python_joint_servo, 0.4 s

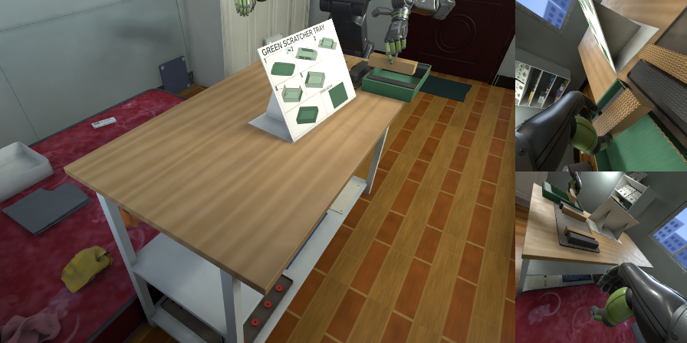R joints -6 56 32 109 94 -86 -38, 378 -398 926, 10 13 -99, 69 70 16, 36, tips 15 21 124, 21 72 125, 4 72 125, -12 73 122, -27 74 109. L joints 46 59 -40 100 41 -74 19, 545 396 888, 3 30 -95, -100 8 -1, 21, tips 16 -22 124, 15 -71 125, 7 -45 62, -11 -42 56, -22 -42 51. Torso joints 371. Base. Camera 1966 592 1384, -67 -39 -63, -50 87 0
right.servo_j([-0.109, 0.980, 0.559, 1.909, 1.637, -1.496, -0.657])
right.gripper.move(0.036)
right.move_thumb(0.015, 0.021, 0.124)
right.move_index(0.021, 0.072, 0.125)
right.move_middle(0.004, 0.072, 0.125)
right.move_ring(-0.012, 0.073, 0.122)
right.move_little(-0.027, 0.074, 0.109)
left.servo_j([0.802, 1.032, -0.700, 1.746, 0.722, -1.296, 0.338])
left.gripper.move(0.021)
left.move_thumb(0.016, -0.022, 0.124)
left.move_index(0.015, -0.071, 0.125)
left.move_middle(0.007, -0.045, 0.062)
left.move_ring(-0.011, -0.042, 0.056)
left.move_little(-0.022, -0.042, 0.051)
torso.move(0.371)
base.move(0.000, 0.000, 0.000)

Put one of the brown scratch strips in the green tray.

right.move_thumb(0.015, 0.020, 0.124)
right.move_index(0.021, 0.073, 0.125)
left.servo_j([0.780, 1.062, -0.685, 1.691, 0.739, -1.239, 0.306])
left.gripper.move(0.005)
left.move_thumb(0.016, -0.035, 0.122)
left.move_index(0.017, -0.059, 0.123)
